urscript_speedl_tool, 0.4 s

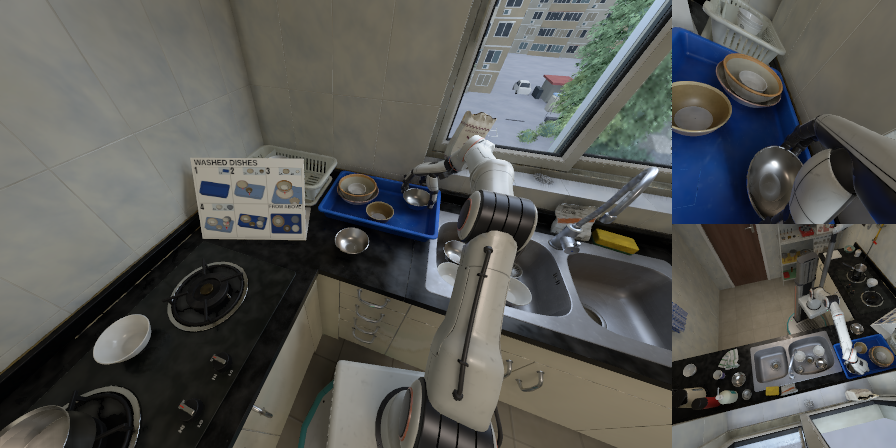R 352 603 763, 0 100 0, -56 0 83, 113, tips 21 -1 177, 34 134 178, 9 134 178, -14 60 79, -31 59 72. Base. Camera 1480, 0 71 70, 100 0 0

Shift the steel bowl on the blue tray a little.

speedl(in_tool([0.000, 0.000, 0.000, 0.00, 0.00, 0.00]), a=5)
rq_move(14)
set_thumb([-0.003, -0.062, -0.006])
set_index([0.001, 0.041, -0.003])
set_middle([0.000, 0.038, 0.000])
set_ring([0.001, -0.003, 0.006])
set_little([-0.002, -0.001, 0.004])
set_base([0.000, 0.000, 0.000])
